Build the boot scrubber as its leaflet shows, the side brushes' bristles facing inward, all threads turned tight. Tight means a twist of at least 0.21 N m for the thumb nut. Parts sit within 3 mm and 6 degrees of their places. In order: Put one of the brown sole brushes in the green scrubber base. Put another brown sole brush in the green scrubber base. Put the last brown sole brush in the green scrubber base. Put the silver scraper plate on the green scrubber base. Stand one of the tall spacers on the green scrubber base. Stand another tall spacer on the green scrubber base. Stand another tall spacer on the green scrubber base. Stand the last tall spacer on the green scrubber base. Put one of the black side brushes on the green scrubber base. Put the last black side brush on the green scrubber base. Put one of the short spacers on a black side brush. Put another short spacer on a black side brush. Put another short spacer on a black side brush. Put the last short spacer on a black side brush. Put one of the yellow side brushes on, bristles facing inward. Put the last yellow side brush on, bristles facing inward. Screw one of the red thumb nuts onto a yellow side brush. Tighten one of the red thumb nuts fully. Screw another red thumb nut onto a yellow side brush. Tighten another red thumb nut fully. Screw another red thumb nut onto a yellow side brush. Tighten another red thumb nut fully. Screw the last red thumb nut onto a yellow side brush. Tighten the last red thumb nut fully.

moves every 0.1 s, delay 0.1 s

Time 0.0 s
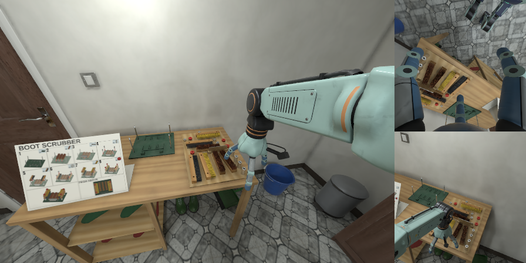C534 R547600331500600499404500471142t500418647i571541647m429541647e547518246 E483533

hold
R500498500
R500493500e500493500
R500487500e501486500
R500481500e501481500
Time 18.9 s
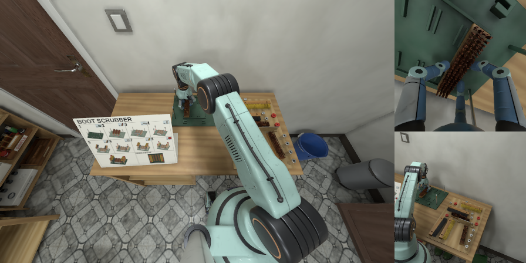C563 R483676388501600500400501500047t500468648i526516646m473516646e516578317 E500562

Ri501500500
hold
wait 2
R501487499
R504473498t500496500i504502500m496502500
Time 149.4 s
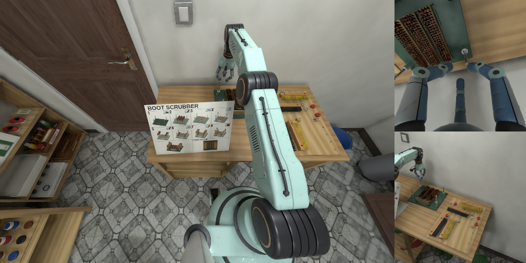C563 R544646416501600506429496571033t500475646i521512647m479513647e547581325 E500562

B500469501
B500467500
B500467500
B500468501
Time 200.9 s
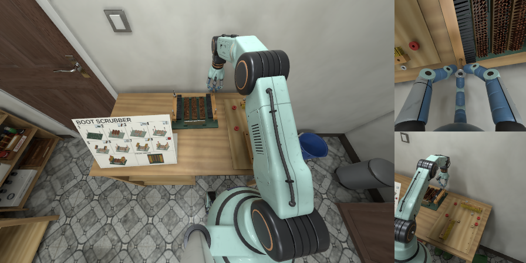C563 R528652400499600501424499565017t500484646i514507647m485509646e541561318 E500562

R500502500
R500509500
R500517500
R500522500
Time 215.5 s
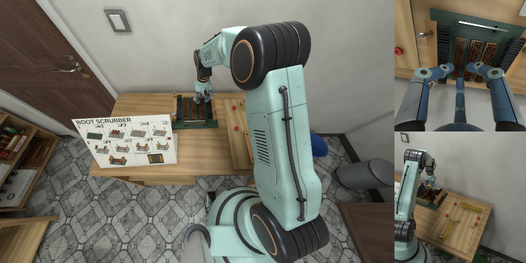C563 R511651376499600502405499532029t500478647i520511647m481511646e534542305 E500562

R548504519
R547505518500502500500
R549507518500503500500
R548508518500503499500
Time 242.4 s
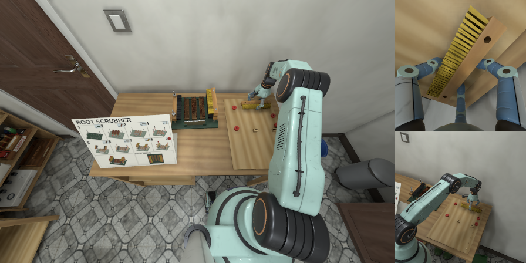C563 R602678394500600500496500600067t500454647i534521646m468521646e579576320 E500562

R478469497500492500500
R466470496500488500500i499494499m502492499
R457473495500485500500
R454475494499483499500
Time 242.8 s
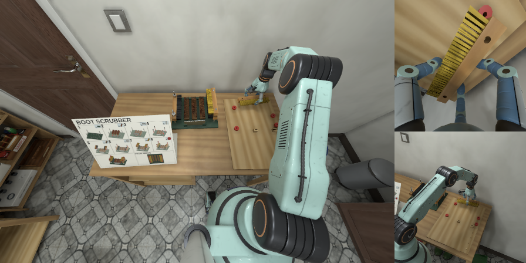C563 R591665393500600501481499598067t500453647i534521646m468520646e574563318 E500562

R453474494499483499500
R455475494499484500500
R456475494499484500500i500493499m501493499
R458476494500484500500
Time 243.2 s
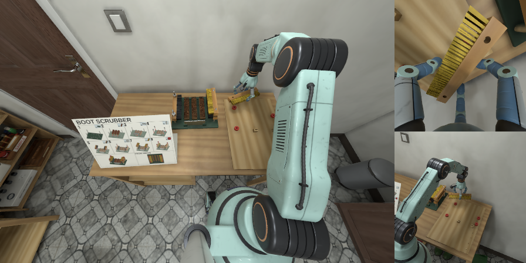C563 R570654390502600500457500590067t500453647i534521646m467520646e563552314 E500562

R462479495500486500500
R472485497499490500500
R481491498499493500500
R479494498500492501500
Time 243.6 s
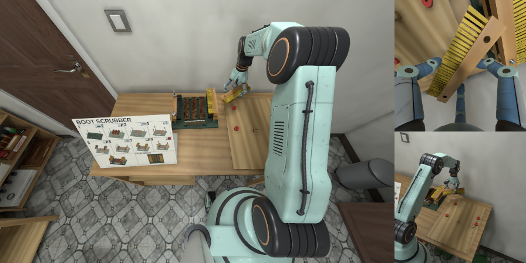C563 R556646388502600501441501581068t500453647i535520646m467520646e555545310 E500562

R471494496500490501500
R460496494499486500500
R453499494499483499500
R450500494500482500500
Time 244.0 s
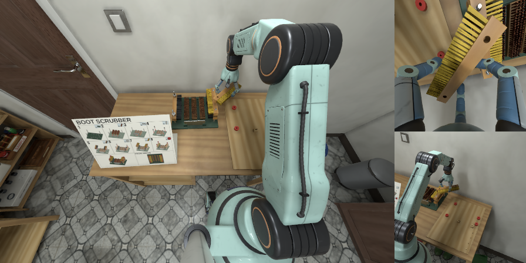C563 R541644386502600500427501568068t500453647i535520646m467520646e549543308 E500562

R449500494500482500500
R449499493499481500500
R450499493499481500500
R449499494500482500500
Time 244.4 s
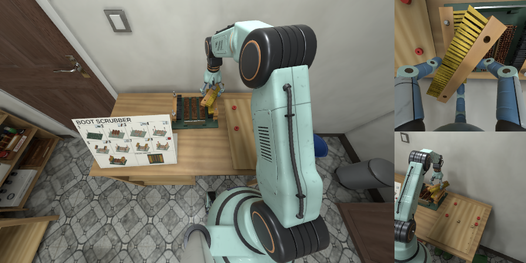C563 R519644384502600500411502545068t500453647i535520646m467520646e538544307 E500562

R449499494500482500500
R450499494500482500500
R451500494500482500500
R451499494499482500500
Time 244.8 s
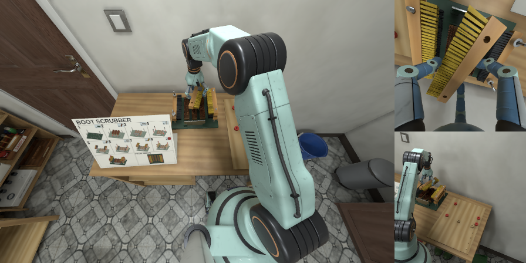C563 R496644381503600501402502519068t500453647i535520646m467520646e527547307 E500562

R453501494499483500500
R468507496500488500500
R483511498500494500500
R494508499500498500500
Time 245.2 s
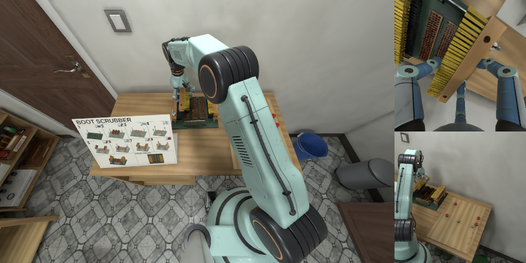C563 R480646379503600500400503497068t500453647i535520646m467520646e518553307 E500562

hold
hold
hold
hold
R492499500
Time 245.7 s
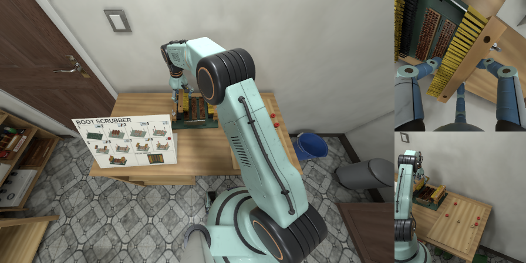C563 R479647379503600500400503496068t500453647i535520646m467520646e517555307 E500562

R483499500
R477500499500499500500
R478500500
R481502500
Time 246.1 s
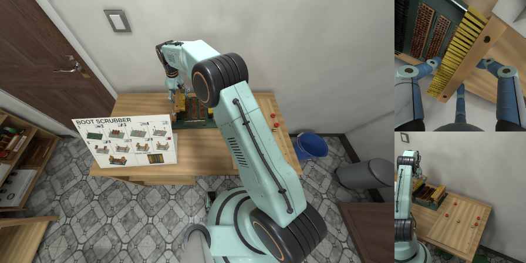C563 R472647379503600500400503496068t500453647i535520646m467520646e513558307 E500562

R487505500
R493506500
R498506500
R500506500
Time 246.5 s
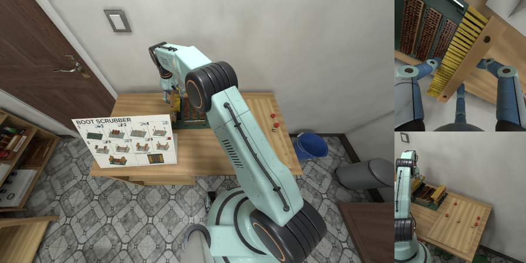C563 R466649379503600500400503496068t500453647i535520646m467520646e510563308 E500562

R500506500
hold
hold
hold
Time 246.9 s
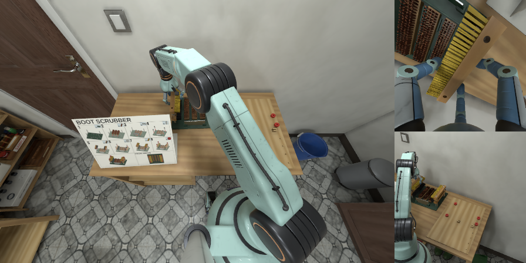C563 R466651379503600500400503496068t500453647i535520646m467520646e509564308 E500562

hold
R500509500
R500518500
R500518500
